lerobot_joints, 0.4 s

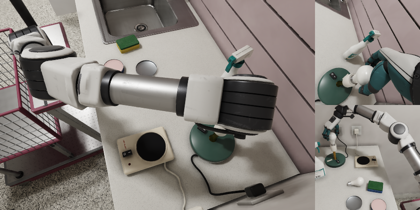R joints 79 60 72 42 -24 81 -80, 752 -673 224, 14 -18 -97, 79 61 0, 61, tips 14 8 125, 24 84 126, 6 84 126, -10 41 58. Camera 472 -778 657, 22 42 -88, 91 -41 3
{"j1.pos": 79.1, "j2.pos": 59.6, "j3.pos": 72.4, "j4.pos": 41.5, "j5.pos": -23.9, "j6.pos": 81.1, "j7.pos": -79.9, "grip.pos": 63, "thumb_x.pos": 14.1, "thumb_y.pos": 8.3, "thumb_z.pos": 124.6, "index_x.pos": 24.0, "index_y.pos": 84.3, "index_z.pos": 125.9, "middle_x.pos": 5.6, "middle_y.pos": 84.0, "middle_z.pos": 125.5, "ring_x.pos": -9.8, "ring_y.pos": 40.7, "ring_z.pos": 58.1}

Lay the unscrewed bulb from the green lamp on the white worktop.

{"j1.pos": 85.1, "j2.pos": 47.1, "j3.pos": 61.9, "j4.pos": 63.8, "j5.pos": -25.0, "j6.pos": 53.3, "j7.pos": -46.0, "grip.pos": 68, "thumb_x.pos": 15.1, "thumb_y.pos": 6.3, "thumb_z.pos": 124.6, "index_x.pos": 23.7, "index_y.pos": 87.8, "index_z.pos": 125.9, "middle_x.pos": 6.2, "middle_y.pos": 86.6, "middle_z.pos": 125.5, "ring_x.pos": -9.8, "ring_y.pos": 40.6, "ring_z.pos": 64.7}
